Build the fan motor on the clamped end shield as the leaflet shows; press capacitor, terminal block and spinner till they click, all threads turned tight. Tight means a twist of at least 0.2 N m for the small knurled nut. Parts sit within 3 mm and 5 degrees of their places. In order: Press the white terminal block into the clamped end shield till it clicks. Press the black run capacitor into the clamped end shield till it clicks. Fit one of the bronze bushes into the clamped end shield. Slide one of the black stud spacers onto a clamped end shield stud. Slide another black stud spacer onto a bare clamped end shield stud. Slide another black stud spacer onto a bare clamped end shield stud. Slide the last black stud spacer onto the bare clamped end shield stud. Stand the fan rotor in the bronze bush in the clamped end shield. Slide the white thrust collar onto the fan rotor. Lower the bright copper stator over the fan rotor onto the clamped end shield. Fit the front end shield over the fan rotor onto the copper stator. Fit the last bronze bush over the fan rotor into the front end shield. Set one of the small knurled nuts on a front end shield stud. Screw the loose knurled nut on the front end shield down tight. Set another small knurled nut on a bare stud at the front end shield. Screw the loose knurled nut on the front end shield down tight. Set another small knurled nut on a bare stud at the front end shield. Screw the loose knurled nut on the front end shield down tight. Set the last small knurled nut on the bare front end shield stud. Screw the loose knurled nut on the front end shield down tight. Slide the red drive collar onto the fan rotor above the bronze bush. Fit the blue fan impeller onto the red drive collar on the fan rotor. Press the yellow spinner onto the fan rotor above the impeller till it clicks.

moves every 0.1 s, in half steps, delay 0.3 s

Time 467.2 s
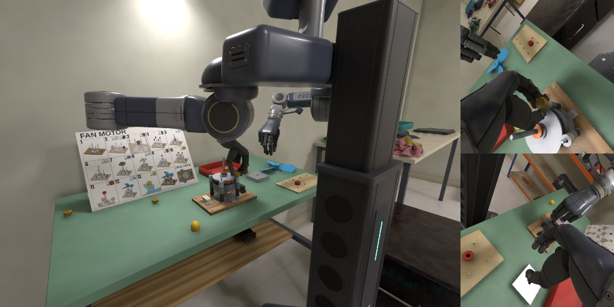C515 R544559475500600500445500416040t515519624i524574625m506574625r490541566l479539559e631503487 L503569435488599500410489457011t516467623i520435625m506447622r490460559l479460554e425507379

L509500484498566499500e510518539
L505500483498566499500t498462480m500503498r499499499l500499499e513516542
L503500482497566501500
L501498481499568502500
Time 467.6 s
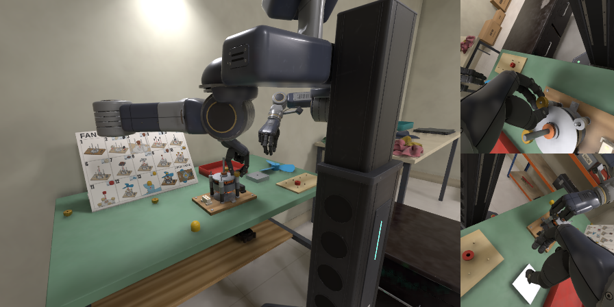C515 R544559475500600500445500416040t515519624i524574625m506574625r490541566l479539559e631503487 L504569436489599507401489501010t521467623i527435626m506449621r490459557l478459552e426512384

L501498481497568501500t495463480r500499499
L498498480497566501500e520496547
L496498479499568502500t491465481i491528488m500498500e521494545
L492498477499568502500t501465480i492524490m500502497e523496544
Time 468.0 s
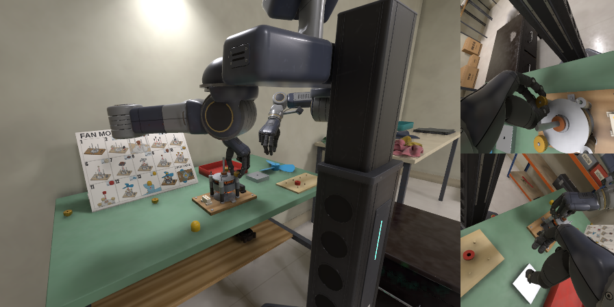C515 R544559476500600500445500416040t515519624i524574625m506574625r490541566l479539559e631502487 L504569436493599511412489547007t524465623i529434626m505451620r490458556l478458551e429515393

L491496479497566501500t504466481m500500498e522494541
L489496478497550501500t503465481i500527490m500500499e520494532
L487496478497526503500
hold
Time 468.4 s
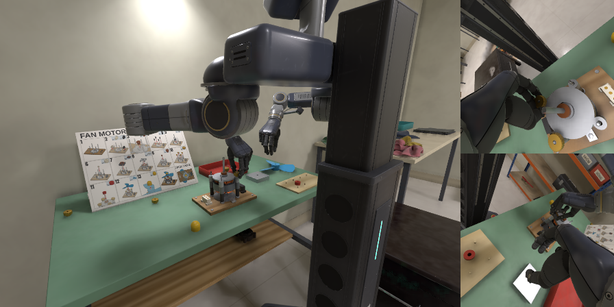C515 R545559476500600500445500416040t515519624i524574625m506574625r490541566l479539559e631502487 L505569436499599513443489581005t519463622i522432626m505455617r490457556l478458551e434515403

hold
L489496480t501466481
L492496482497496501500t500483493i500513496
L496496483497486501500t500501500i501500500m500499500
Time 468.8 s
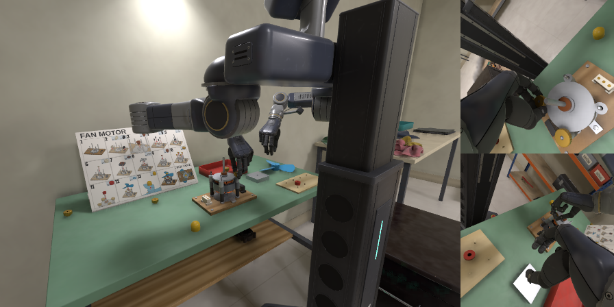C515 R545559475500600500445500416040t515519624i524574625m506574625r490541566l479539559e631502488 L505569436501599513456489589005t519463622i522431626m505455616r490457556l478458551e436514407

L496496483497488501500t500502500i500498500m500498500
L495496485497488501500t500502500i499497500m500496501
L497492490497456501500t501501499i499496500m500494502e480496468
L500486494499420502500t499505500i500497500m500485506r500501502l500501502e469494444
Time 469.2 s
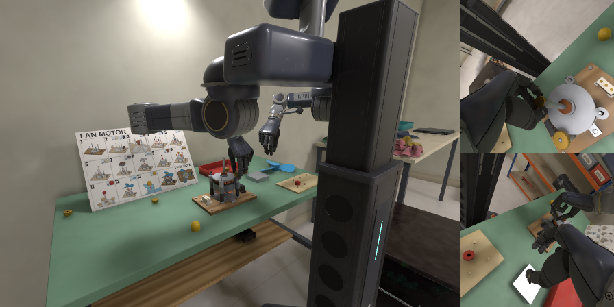C515 R544559475500600500445500416040t515519624i524574625m506574625r490541566l479539559e630502488 L505569435500599512449489586008t519467623i523431626m505456615r490457556l478458551e436515407

L500488494500402500500t498506500i501501499m500479508r500501504e468494431
L500496496501398498500t497505501i502504499m501476508r500503505l501502505e467490422
L500506500501398498500t497502501i501504499m502481506r500501506l500501503
L499510502500406500500i501503500m501496502r500500504e481484436
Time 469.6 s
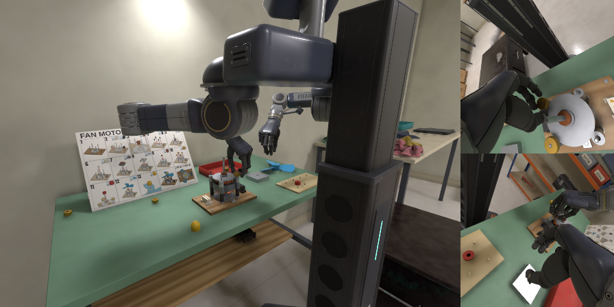C515 R544559475500600500445500416040t515519624i524574625m506574625r490541566l479539559e631502488 L505567436494599511419489557019t519471623i522427626m505447618r490458557l478459552e432514400

L500506500501442498500m501504500r500499503l501501503e491486459
Lm500506499r500500502
Lr500500502l501501503
L501500498500500500500m500501500
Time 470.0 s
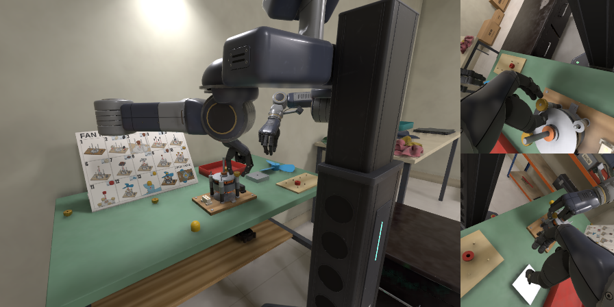C515 R544559475500600500445500416040t515519624i524574625m506574625r490541566l479539559e631503487 L504569435488599504401489491030t515474624i524432625m506428626r490459563l478460556e426511385

Lr500500501
hold
Lt500497500i500504500m500504500
L500498496500504500500t500489500i500511500m500511500
L500498496500506500500t501490498i499505499m500505499r500500499
L502498496500506500500t502477492i498510496m499509495r500500497l500499498
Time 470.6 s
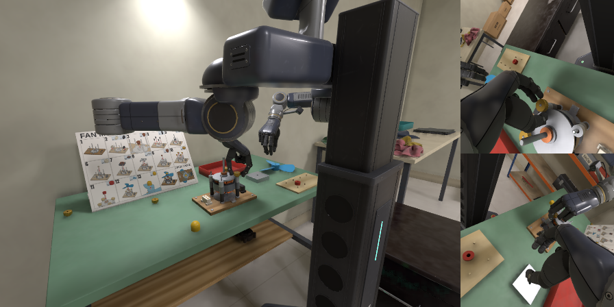C515 R544559475500600500445500416040t515519624i524574625m506574625r490541566l479539559e631503487 L505569435489599504401489487027t515474624i524432625m506432625r490459566l479461559e426511383

L502500496500506500500t505463481i497518491m499513491l501500497
L503498497500506500500t506461479i497521491m499515492r500500497l501500497
L505496498500508500500t506460479i497524491m499516493r500500497l501500498
L507496494500530500500i496524490m499515493r500500497l500500498
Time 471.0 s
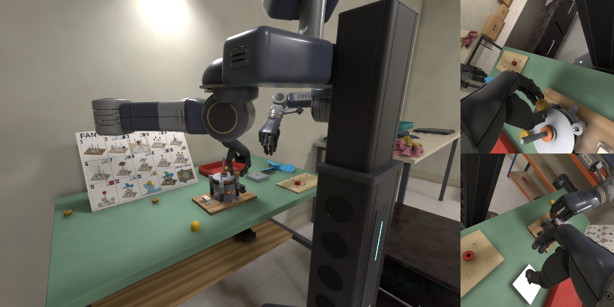C515 R544559475500600500445500416040t515519624i524574625m506574625r490541566l479539559e631503487 L504569435489599504401489491016t515469624i523436625m506440624r490459565l479461559e426511384

L506498490500552500500i495525490m500509496r500500497l500500498e510510534
L505498487500562500500t504461478i494526488m501502499r500500497l500500498e515510543
L503498486500566500500e516508545
L502498484497566501500t500461478i494528487m501500500r500499497l500499498e517506548
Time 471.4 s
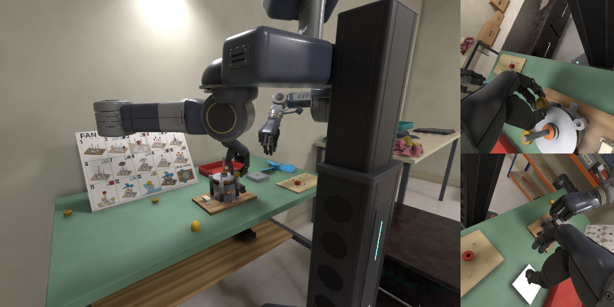C515 R544559475500600500445500416040t515519624i524574625m506574625r490541566l479539559e631503487 L504569436489599506401489502009t517467623i526436625m505450620r490459561l479461555e426513386

L501498481497566501500e521506550
L500498478499566502500t495463480i503530487m500498501e519498544
L496498477499568502500t492464480i503531487r499499499l500499499e519498542
L494498478497568501500t496464480i503526490m500503497e523498544
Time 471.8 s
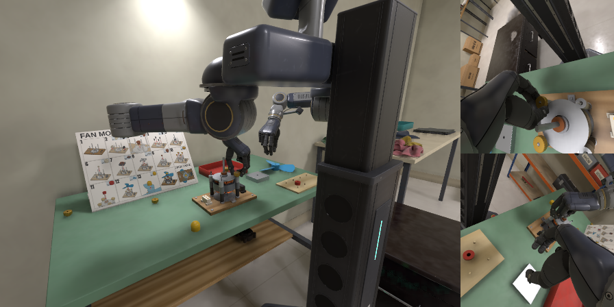C515 R544559475500600500445500416040t515519624i524574625m506574625r490541566l479539559e631502487 L504569436493599510412489546007t523465623i516434625m505451620r490459558l479461553e430514395

L489498478497564503500e521494539
L489498480498540504500
L488498482498516504500
hold
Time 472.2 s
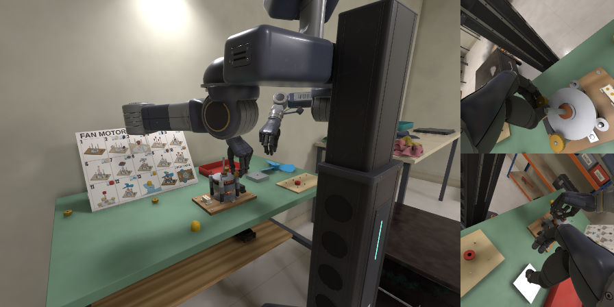C515 R545559476500600500445500417040t515519624i524574625m506574625r490541566l479539559e631502487 L505569436499599512442489581006t527464622i521433626m505453619r490458556l478459551e434514404

hold
L492498484499494502500t497473488i499520493r500499500l500499500
L495498485499486502500t497490497i500507498l500499500
L495498485499488502500t500501500i500499500m500499500r500501500l500501500
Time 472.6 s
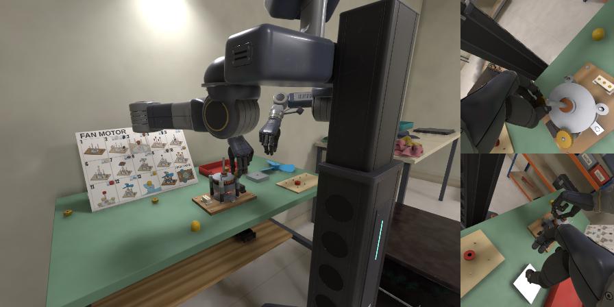C515 R545559475500600500445500416040t515519624i524574625m506574625r490541566l479539559e631502488 L505569435501599512457489590004t529463622i522434626m505456616r490458556l478459551e436514408

Lt500501499i500497500m500497500r500501500l500501500
L493496486t500502499i499496500m500496501
L493492486t500502499i499496500m500494501
L493476486t492506502i501498500m500481507r500501504l500500503
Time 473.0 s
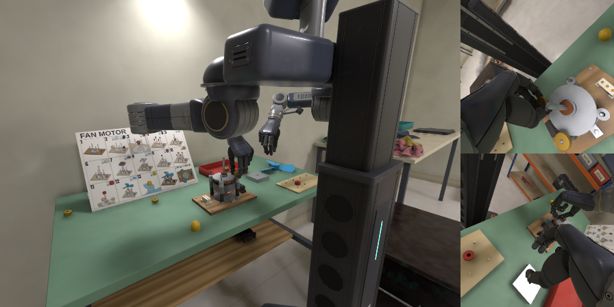C515 R544559475500600500445500416040t515519624i524574625m506574625r490541566l479539559e631502488 L505569435501599513450489586006t530466623i522433626m505456616r490458556l478458551e436515407

L493456486t488507502i502501499m501475508l501501503e498474499
L493438495500490500500t488505502i502503500m501480507r500501507l501501506e495464496
L497436503500478500500m501493503e496466490
L497458507500470500500i501502500r500500504l501501504e492480484
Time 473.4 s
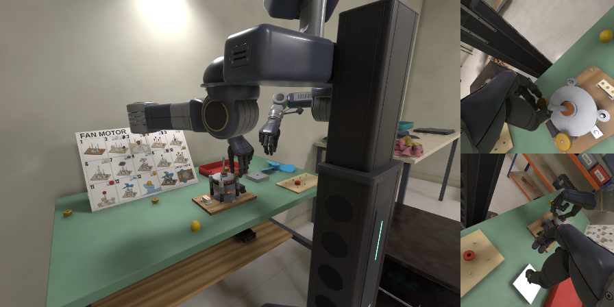C515 R544559475500600500445500416040t515519624i524574625m506574625r490541566l479539559e631502488 L505567434500599512450490586016t528470622i521429626m505449618r490459557l478459552e436514406

L497484507500466500500t498499500r500500502l500500502e487492478
L495498507500464500500r500500502
L493502506500462500500l500500501
L493498506500462500500
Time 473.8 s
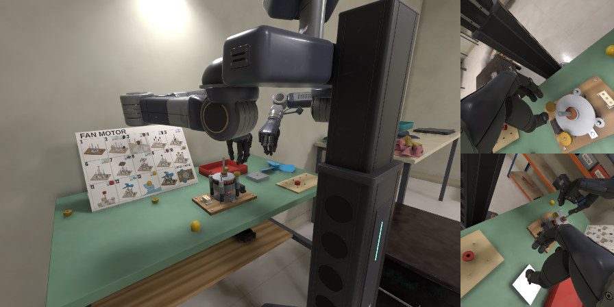C515 R544559475500600500445500416040t515519624i524574625m506574625r490541566l479539559e631503487 L504555435498599512439489578028t516475624i523432626m506432625r490460564l478461558e434507404

L493498506500464500500e489494474
L493498506500464500500e488494471
L493498506500462500500e490494472
L495498507502462501500e490492472
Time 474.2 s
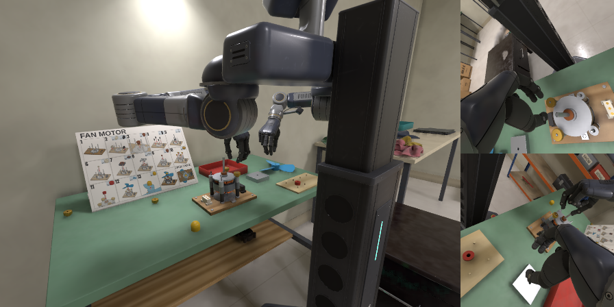C515 R544559475500600500445500416040t515519624i524574625m506574625r490541566l479539559e631502488 L502554437494599510419490558027t515474624i524432625m506432625r490460566l478461559e431507398

L495500507502464501500e490492472
L493500506501464498500e490494470
L493498506501462498500
L495498507500462500500
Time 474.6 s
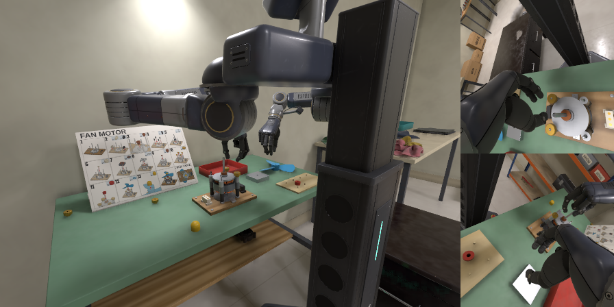C515 R544559475500600500445500416040t515519624i524574625m506574625r490541566l479539559e631502487 L501554439491599508406489533027t515474624i524432625m506432625r490460566l478461559e429505392

L495498507500464500500
L495498507500464500500e495486476
L494498509502464501500e496480477
L493500506502464501500e498480478
